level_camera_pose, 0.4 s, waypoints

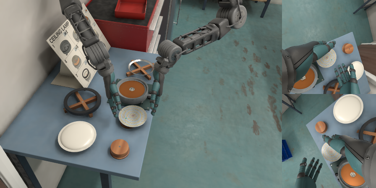R -14 682 686, 87 49 -2, -45 80 -39, 40, tips 68 88 87, 33 138 103, 6 148 108, -22 137 106. L 26 679 689, -85 47 -21, -52 -81 26, 41, tips 69 -88 86, 34 -138 103, 6 -148 108, -22 -139 103. Base. Camera 825, 3 69 72, 100 -5 0
R496671422587549498455580461040t500500500i500500500m500500500r500500500 L506670422415547479448419526041t500500500i500500500m500500500r500500500 B500500500

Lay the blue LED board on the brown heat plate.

R496671421587549498454580462040r499502497 L506670422415547478448419527040i500501499
